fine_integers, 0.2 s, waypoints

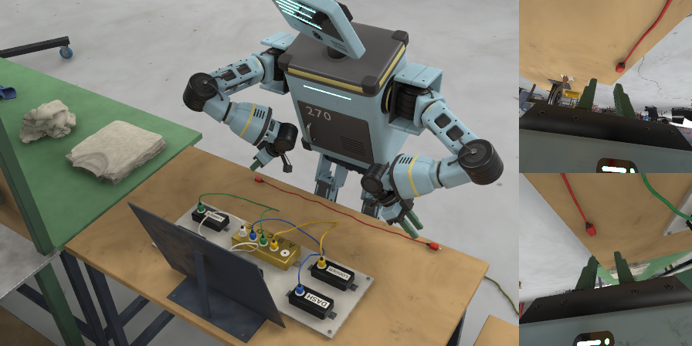R 258 -211 101, 1 -62 -78, 100 -4 4, 32. L 270 386 90, -7 66 -75, -100 -9 1, 32. Base. Camera 1568 840 1419, -61 -48 -63, -57 82 -8
25816,-21136,10081,18716,17807,-6124,3170,27046,38630,9003,-18894,17413,7224,3170,0,0,0

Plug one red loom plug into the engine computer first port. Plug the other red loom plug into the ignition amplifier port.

24255,-20643,6987,17665,17445,-7213,3170,24326,40600,6315,-18273,16679,8101,3170,-16,-11,2
